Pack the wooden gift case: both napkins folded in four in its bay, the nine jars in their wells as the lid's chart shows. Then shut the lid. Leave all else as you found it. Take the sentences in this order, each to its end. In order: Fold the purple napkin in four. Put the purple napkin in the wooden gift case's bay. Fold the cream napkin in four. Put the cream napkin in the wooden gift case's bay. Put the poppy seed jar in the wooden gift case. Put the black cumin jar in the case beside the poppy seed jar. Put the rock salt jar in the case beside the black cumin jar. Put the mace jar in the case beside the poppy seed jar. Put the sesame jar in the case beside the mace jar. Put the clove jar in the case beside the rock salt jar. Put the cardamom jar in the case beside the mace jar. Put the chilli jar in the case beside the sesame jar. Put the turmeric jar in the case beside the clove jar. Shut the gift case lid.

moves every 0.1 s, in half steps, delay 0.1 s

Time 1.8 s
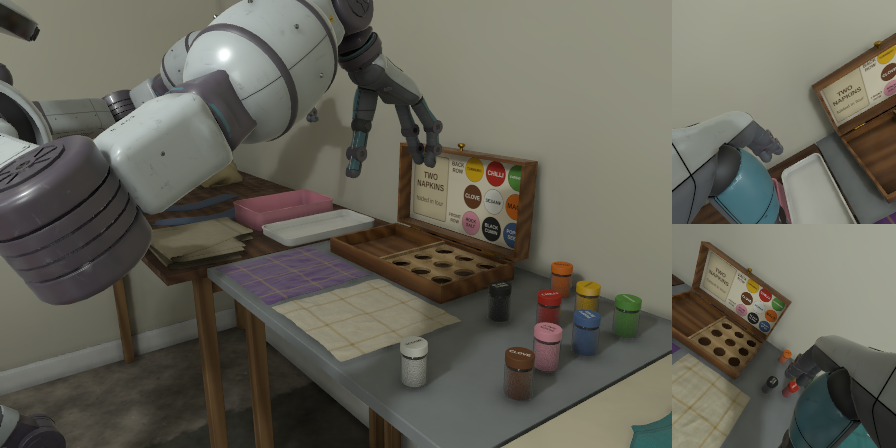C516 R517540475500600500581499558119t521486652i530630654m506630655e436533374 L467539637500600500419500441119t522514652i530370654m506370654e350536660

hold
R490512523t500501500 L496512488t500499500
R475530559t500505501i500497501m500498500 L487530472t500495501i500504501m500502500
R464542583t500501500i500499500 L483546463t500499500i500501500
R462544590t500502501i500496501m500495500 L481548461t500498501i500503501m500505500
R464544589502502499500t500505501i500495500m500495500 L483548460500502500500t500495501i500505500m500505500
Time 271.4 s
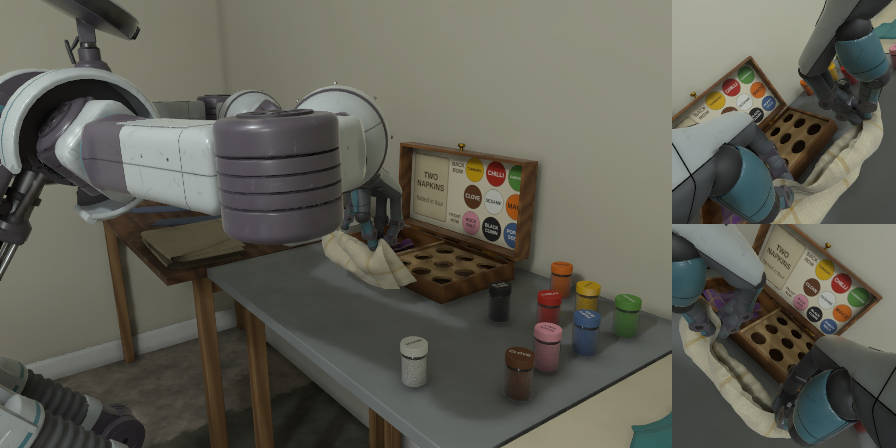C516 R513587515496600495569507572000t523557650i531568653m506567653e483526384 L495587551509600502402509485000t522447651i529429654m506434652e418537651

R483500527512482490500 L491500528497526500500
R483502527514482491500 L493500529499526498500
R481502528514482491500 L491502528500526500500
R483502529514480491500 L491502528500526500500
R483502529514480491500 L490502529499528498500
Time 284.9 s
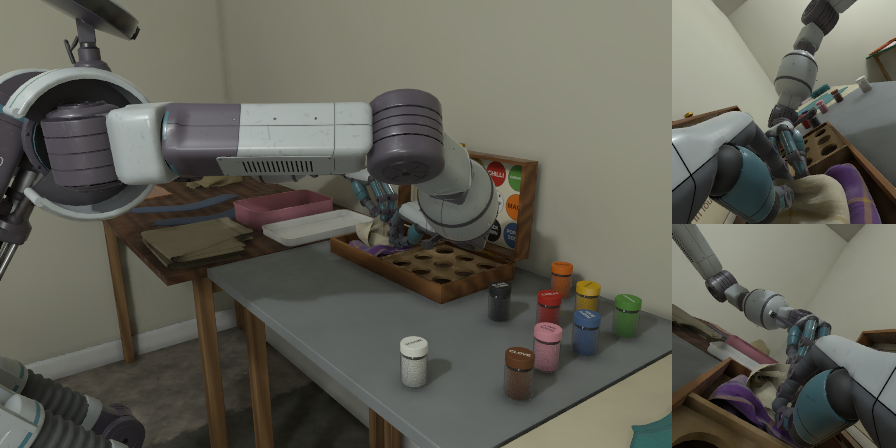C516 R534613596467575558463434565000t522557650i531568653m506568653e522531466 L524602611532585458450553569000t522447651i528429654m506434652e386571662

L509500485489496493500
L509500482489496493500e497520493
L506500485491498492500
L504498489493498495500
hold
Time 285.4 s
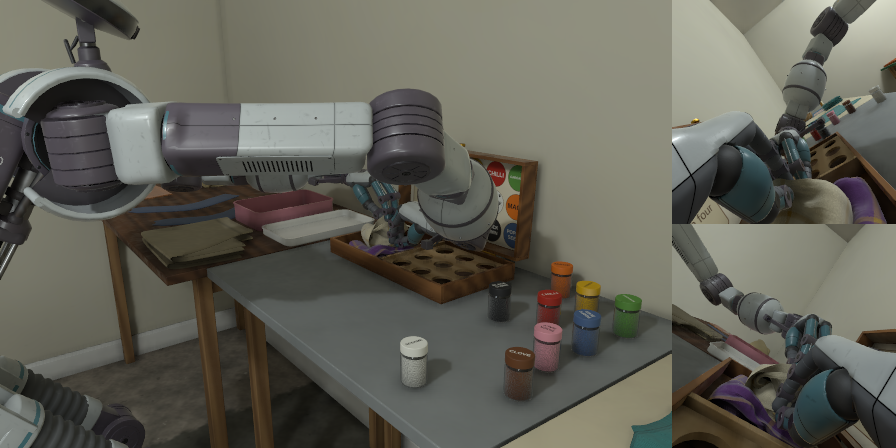C516 R534613596467575558463434565000t522557650i531568653m506568653e522531467 L526601607538579452452561563000t522447651i528429654m506434652e385576660

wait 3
R504500499 L504500502500498500500
R509498498e501506502 L508500501500494500500
R510498500e500506500 L510500500500492500500
R510498500 L510500500500492500500
R510498500 L510500500502492499500
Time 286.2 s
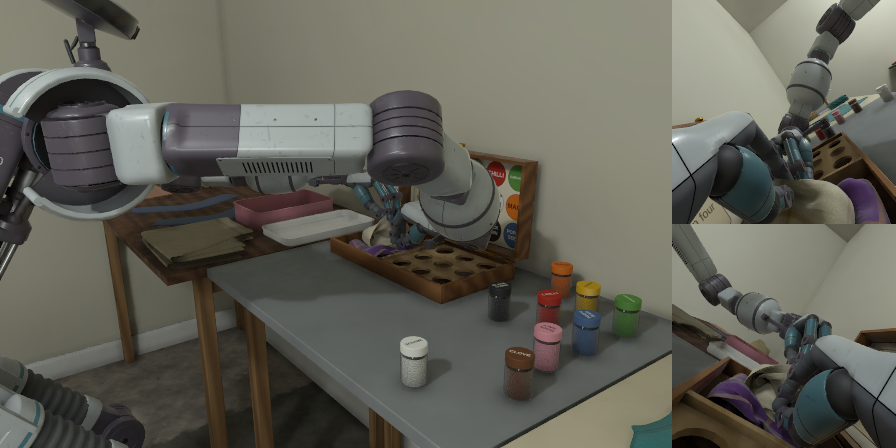C516 R535613596467575558463434565000t522557650i531568653m506568653e522532467 L528601607540579453449561560000t522447651i528429654m506434652e385576660

R510498500 L508502501502490499500
R511498501 L508502501499490498500
R511498501 L510500500499492498500
R510500500 L509500498500492500500
R512498498 L510500500500492500500
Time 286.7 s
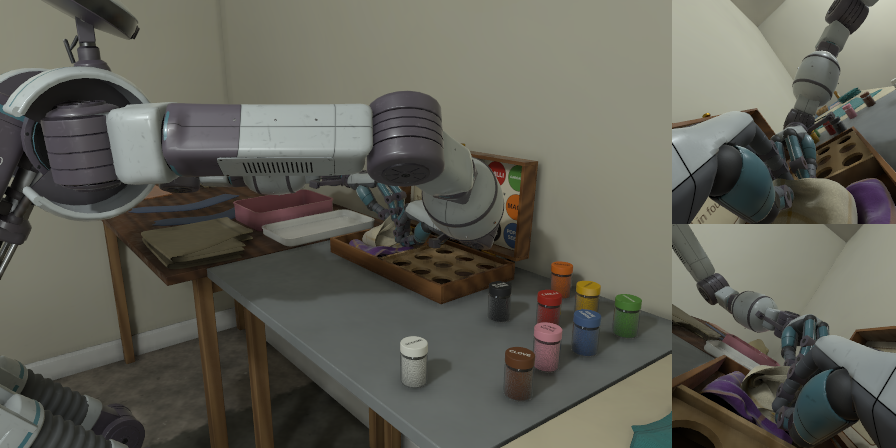C516 R538612596467575558463434565000t522557650i531568653m506568653e522532468 L531601607543579456445562556000t522447651i529429654m506434652e384576661

R512498498 L510500500500492500500
R511498501 L510500500500492500500
R510500500 L510500500500492500500
R510498500 L510500500500492500500
hold
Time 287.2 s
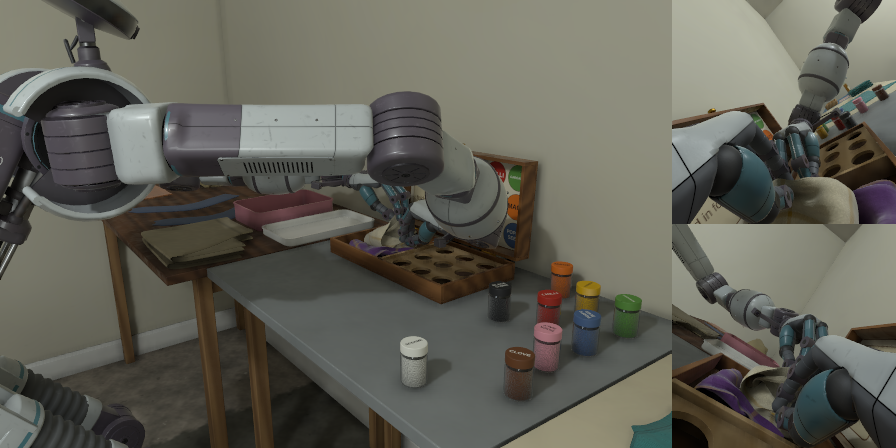C516 R541612596467575558463434565000t522557650i531568653m506568653e522532469 L534602607546579459441562552000t522447651i529429654m506434652e385575661

hold
hold
Rt502516493i498486494m500494497
R502498499t501505498i498493498m500498499
R503496497t499491503i499502501m500504501
R503494497t499488503i499503501m500504501
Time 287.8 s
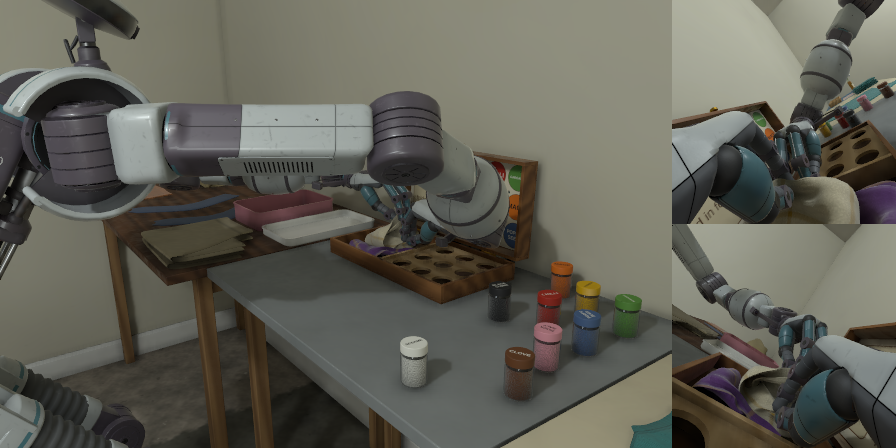C516 R542612595467575558463434565000t522556650i530569654m506568653e522532469 L534601607547579460440562551000t522447651i529429654m506434652e384575661

R503492495t499483503i499506501m500508501
R503492495t500493501i500502500m500502500
R507490489t500494501i500504500m500503500
R509488482i500502500m500501500
R514482476497500500500t500495500i500505500m500505500
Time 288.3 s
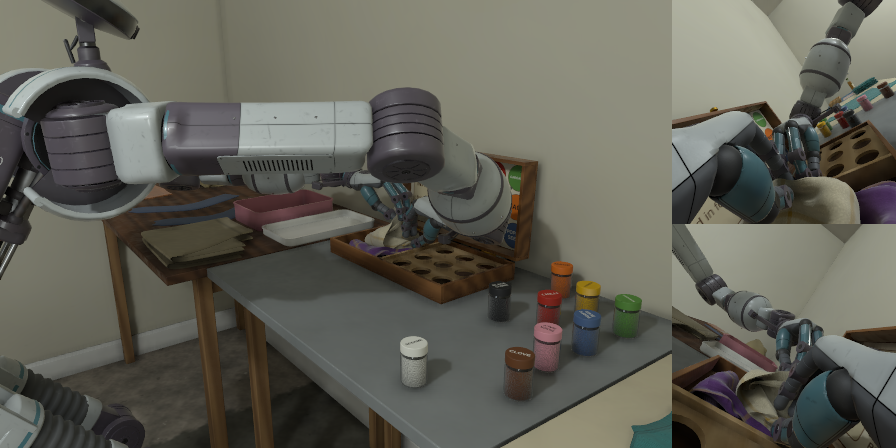C516 R543609594467575558463434565012t521541653i530574654m506575654e522531468 L534601607547579460440562551000t522447651i529429654m506434652e384575661

R514480473496500498500t500498500i500501500m500501500
R513478471495502497500t500494500i500504500m500504500
R510478471492504496500t500498500i500502500m500501500
R510476471489506496500t500496500i500505500m500505500
R507476471488506494500t500499500i500502500m500502500
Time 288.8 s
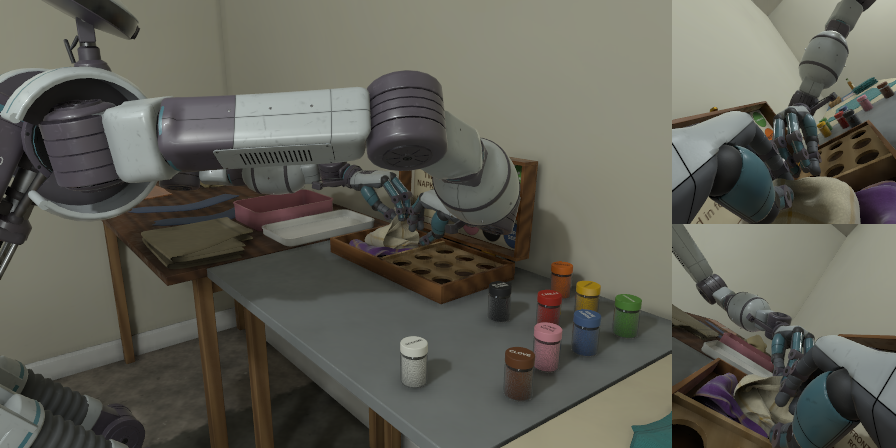C516 R546604586470578555463438569022t521537653i530579654m506579654e521525462 L534601607547579460440562551000t522447651i529429654m506434652e385575661

R508474468488506494500t500496500i500504500m500504500
R506474467488506494500t501498500i500501500m500501500
R507474464489506496500t501496500i500504500m500503500
R505472462491506495500t500499500i500502500
R504472461491506495500t500497500i500503500m500503500e486462460
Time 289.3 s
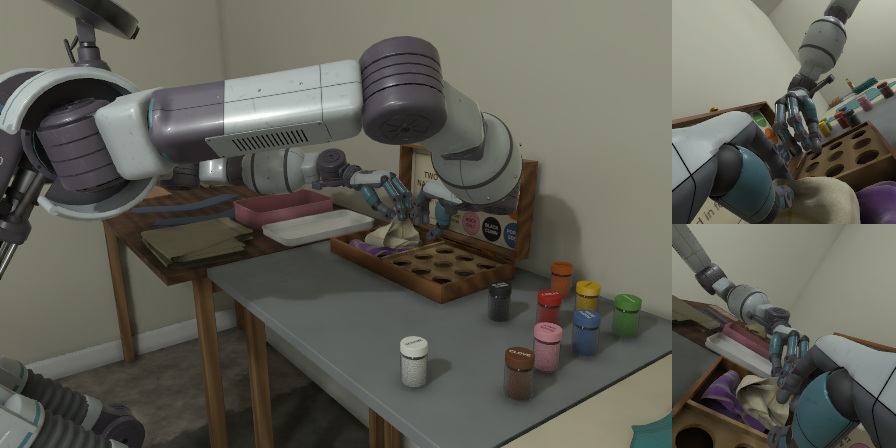C516 R548598577477585548465447577031t522532653i530584654m506583654e519514454 L534601607547579460440562551000t522447651i529429654m506434652e384575661

R504470461488506494500t500499500e485462463
R503470459488506494500t500497500i500502500m500502500
R503470462489504496500t500498500
R501482473493502498500m500501500
hold
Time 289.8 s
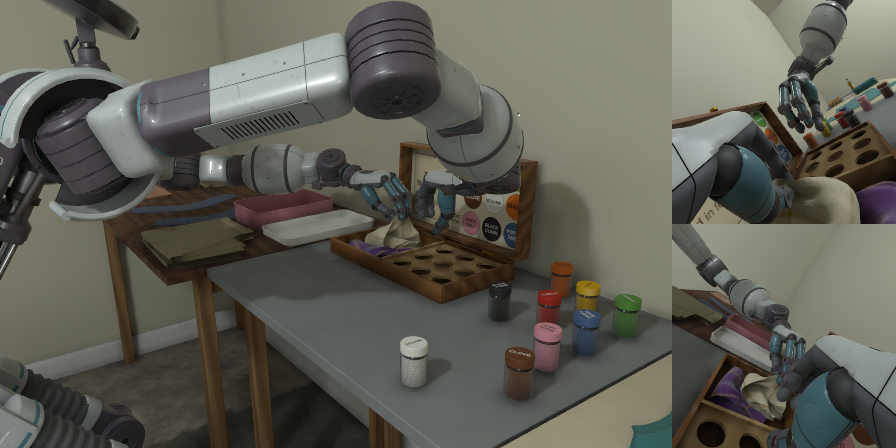C516 R550590566484590541467456584036t521529653i530586654m506586654e515502443 L534601607547579460440562551000t522447651i529429654m506434652e385575661

hold
hold
hold
hold
L505500493506502508500e516464507
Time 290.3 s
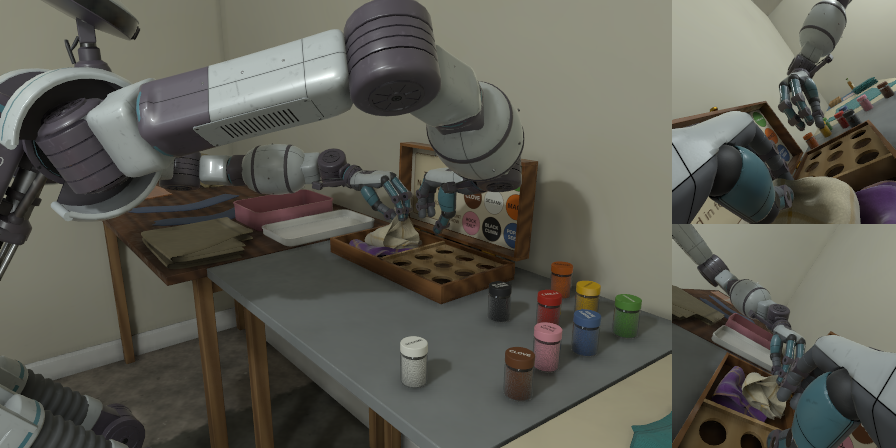C516 R550590566484590540467457584037t521529653i530586654m506587654e515502443 L534601607547579460440562551000t522447651i529429654m506434652e385575661

L508502488515504516500
L511502486518504519500
L510506484519504521500
L510504487519504521500
L510502487518504519500
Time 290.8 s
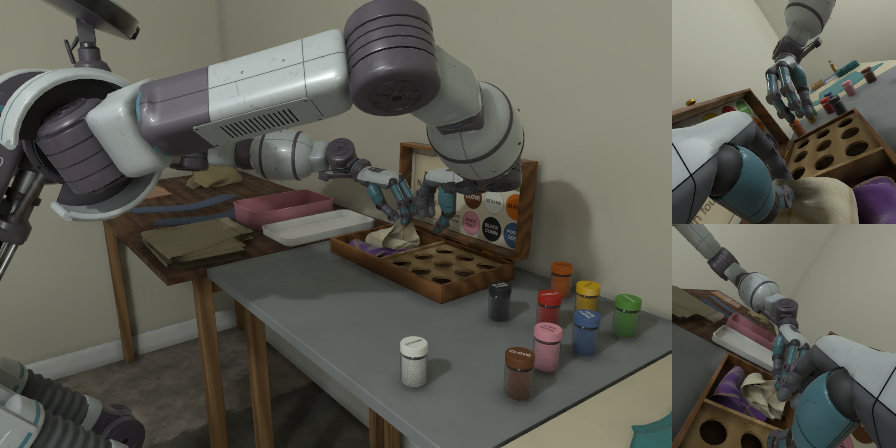C516 R550590566484590540467457584037t521529653i530586654m506587654e515502443 L536603604532590472434543561000t522447651i529429654m506434652e394559662

L508508488516504520500
L508508488516504520500
L508506488518506519500e543446483
L507506487518506516500
L507508487518506516500
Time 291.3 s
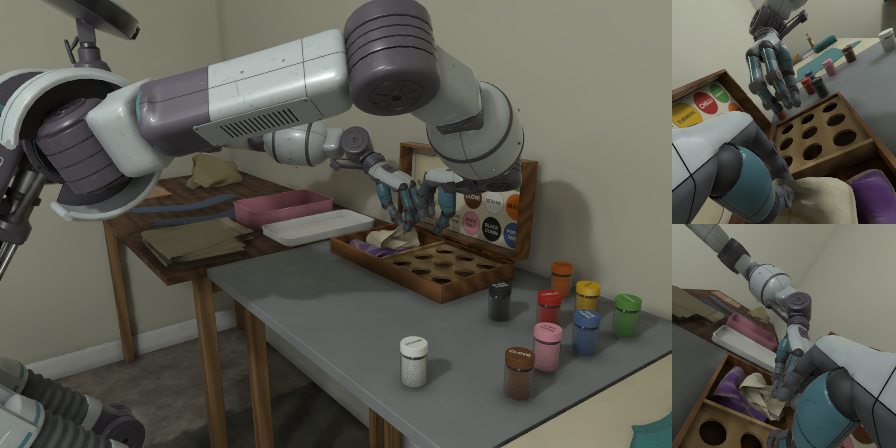C516 R550590566484590540467457584037t521529653i530586654m506587654e515502443 L537605602517597483431524569000t522447651i529429654m506434652e403548660

L507512487518506516500
L507510489518506516500
L507510489517506515500
L507512487517504515500
L507514487518504516500e542468466
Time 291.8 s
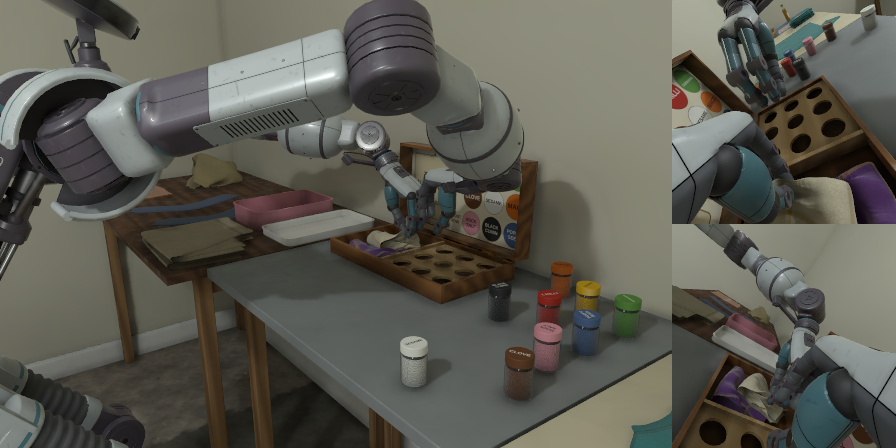C516 R550590566484590540467457584037t521529653i530586654m506587654e515502443 L538608600503600498433503574000t522447651i529429654m506434652e414540653

L506514488518506516500e547470462
L504512489517506515500e539476466
L502510493510504510500e525488477
hold
hold
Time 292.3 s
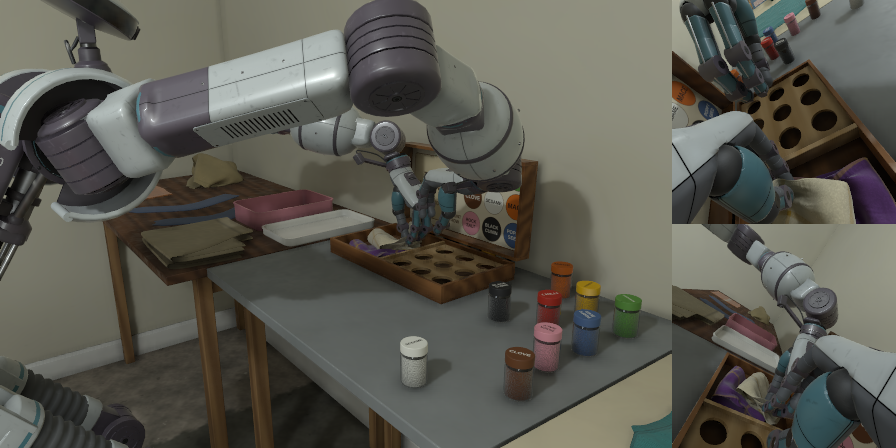C516 R550590566484590540467457584037t521529653i530586654m506587654e515502443 L539611598491599511437486576000t522447651i529429654m506434652e424534645

hold
hold
R501498486497504500500t500499500i500501500m500501500 L500500497
R504494473496508498500t500498500i500502500m500502500 L502500496t503482493i501517494m500503499
R505490468496510498500i500502500m500502500 Lt501495498i501508497m500498501
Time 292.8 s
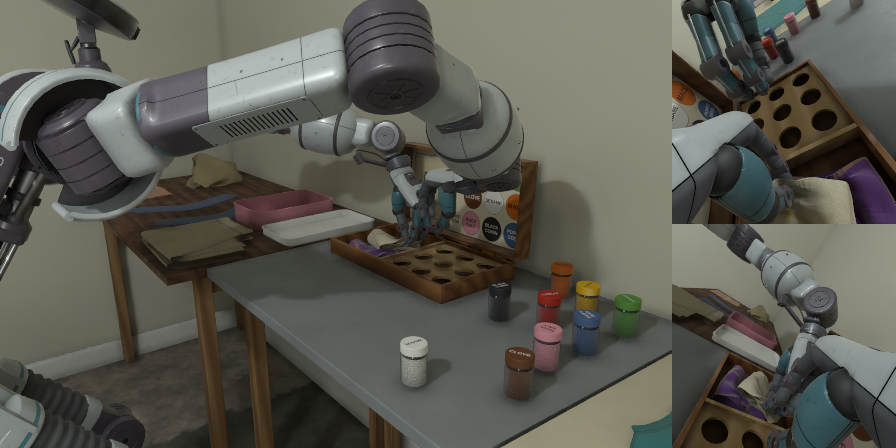C516 R550590564485591539469458585038t521529653i530587654m506588654e513501440 L539611597491599511437486576000t522447651i529429654m506434652e424534645

R504492466494510499500 L500496497t500507502i501500500m500494502
R505492468494510499500t500498500i500502500m500502500 L502496499t499513502i500495500m500490502
R506494469493510498500 L503496497t499511503i500497501m500495502
R506494472493508498500t500498500i500502500m500502500 L505496496499500498500t500508502i500495501m500495501
R506494472496508498500 L503494495497500497500t500503500i500498500m500498500
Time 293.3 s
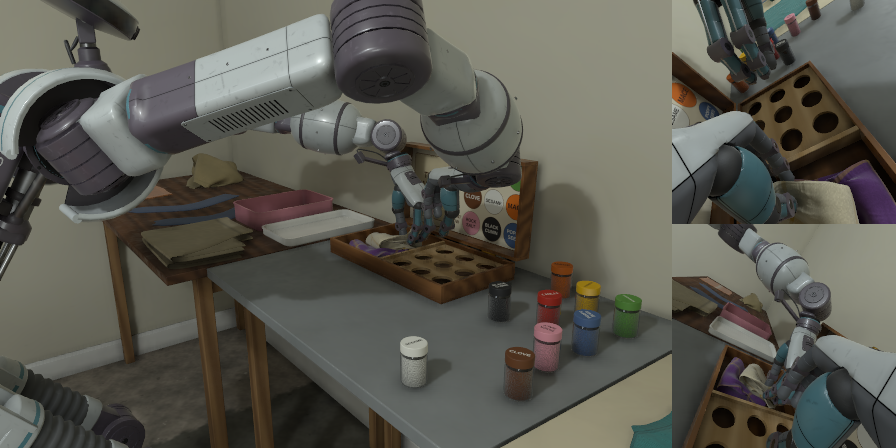C516 R552588555490593536476463590044t521526653i530590655m506590654e510496433 L540610597492599511437487576013t521459654i530425655m506426655e425534644

R504494473494510499500t500498500i500502500m500502500 L502492496496500498500t500504500i500495500m500495500
R506494472494510499500 L502490496496500498500t500500499i499500500m499500500
R505494475493508498500t501497500i500502500m500502500 L502488496497500497500t500502500i500498500m500498500
R505498475493508498500 L500486497496500495500
R507496477496510498500t500497500i500502500m500502500 L499480498493500495500t500505500i500495500m500495500
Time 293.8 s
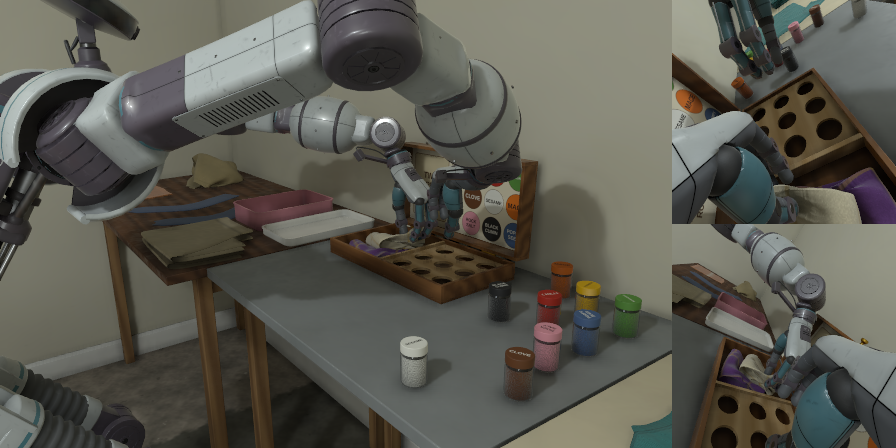C516 R553587549493594532483467593049t521524653i530593655m506593655e507493429 L540608595494599508436490576019t521462653i530422655m506422654e424534645

R505496475496510498500 L496476501492498493500t500502500i500499500m500499500
R507496477494508499500i500502500 L496472501492498493500t500504500i500496500m500496500
R506496479494506499500t500499500m500501500 L495468504491498492500t500501500i500499500m500499500e479492519
R508496481494506499500t500499500m500501500 L496466501491498492500t500505500i500495500m500495500
R506498479494508499500t500498500i500501500m500502500 L493466501491498492500t500505500i500495500m500495500
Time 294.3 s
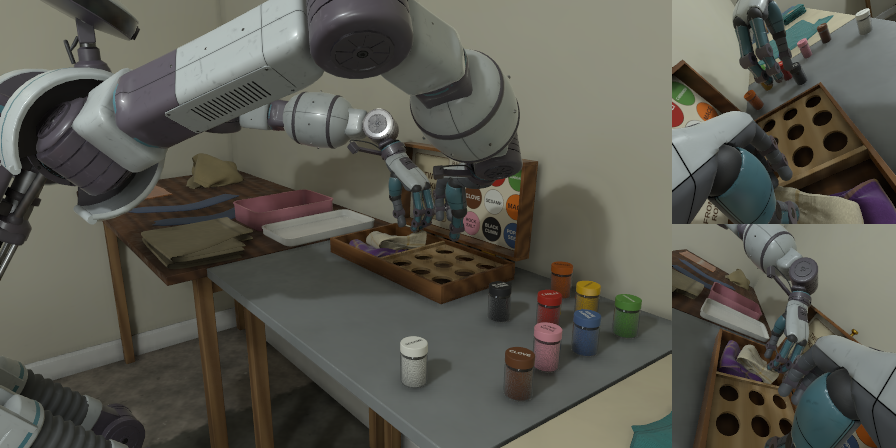C516 R555586542497596528490471595053t521521653i530595655m506595655e503488424 L540600595501600500435501576029t521467653i530417655m506417654e418533650

R508496478496508501500 L488468502492496493500
R506498479497506500500i500501500 L485470504492492493500
R508498481496506498500t500499500i500501500m500501500 L481470508491490492500
R506498482494506499500t500499500i500502500m500501500 L475472510491492492500
R506496482494506499500t500498500m500501500 L467472514491492492500e452490533
